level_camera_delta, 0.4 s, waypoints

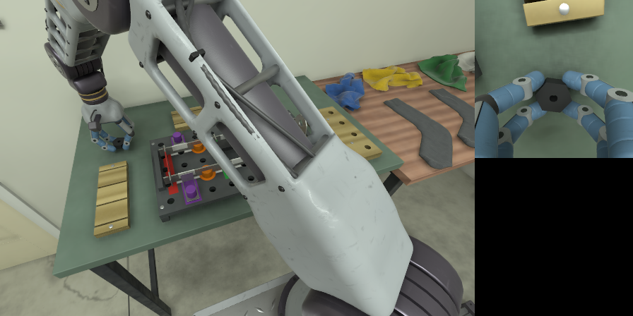R -348 458 487, 0 100 0, -97 0 -23, 18, tips 19 -17 146, 18 17 146, -18 16 146, -18 -15 146. Camera 461, 0 73 68, 100 0 0

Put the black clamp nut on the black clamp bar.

R547455494500480500485t499506497i500491497m500491497r500509497
